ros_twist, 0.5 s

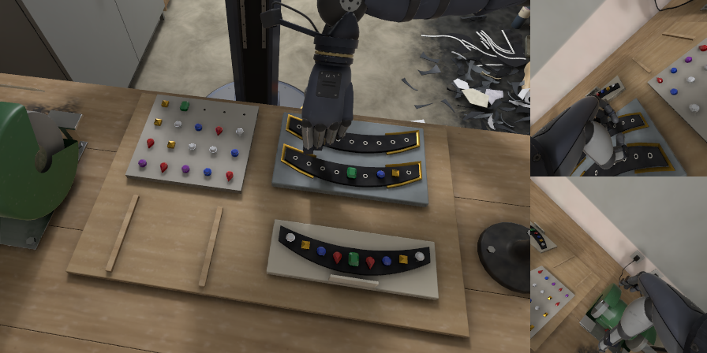R 452 -292 343, 0 0 -100, 100 0 0, 96, tips 15 -12 123, 21 106 124, 4 106 125, -13 107 122, -28 104 102. L 493 111 65, 4 0 -100, -98 17 -4, 10, tips 17 -29 106, 18 -65 108, 6 -43 74, -10 -40 66, -21 -39 59. Camera 863 32 585, -50 0 -87, 0 100 0

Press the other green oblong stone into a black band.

right_twist: {linear: {x: 0.000, y: 0.000, z: 0.000}, angular: {x: 0.00, y: 0.00, z: 0.00}}
right_gripper: {position: 0.096}
right_thumb: {thumb_x: 0.000, thumb_y: 0.000, thumb_z: 0.000}
right_index: {index_x: 0.000, index_y: 0.000, index_z: 0.000}
right_middle: {middle_x: 0.000, middle_y: 0.000, middle_z: 0.000}
right_ring: {ring_x: 0.000, ring_y: 0.000, ring_z: 0.000}
right_little: {little_x: 0.000, little_y: 0.000, little_z: 0.000}
left_twist: {linear: {x: -0.101, y: -0.219, z: -0.001}, angular: {x: -0.02, y: -0.03, z: 0.00}}
left_gripper: {position: 0.011}
left_thumb: {thumb_x: 0.000, thumb_y: 0.000, thumb_z: 0.000}
left_index: {index_x: 0.000, index_y: 0.000, index_z: 0.000}
left_middle: {middle_x: 0.000, middle_y: 0.000, middle_z: 0.000}
left_ring: {ring_x: 0.000, ring_y: 0.000, ring_z: 0.000}
left_little: {little_x: 0.000, little_y: 0.000, little_z: 0.000}
